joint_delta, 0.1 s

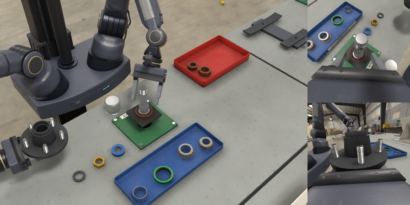R joints 70 44 32 92 35 90 46, 399 -315 114, 17 99 -1, 99 -17 -1, 77. L joints -37 22 -32 119 52 29 84, 454 55 113, 34 -54 -77, -85 -53 0, 76. Torso joints 494. Base. Camera 1170 -499 994, -55 45 -70, 64 76 -1

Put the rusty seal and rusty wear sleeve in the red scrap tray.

R502500503501506506500490 L536539546493565472443500 T501 B500500500
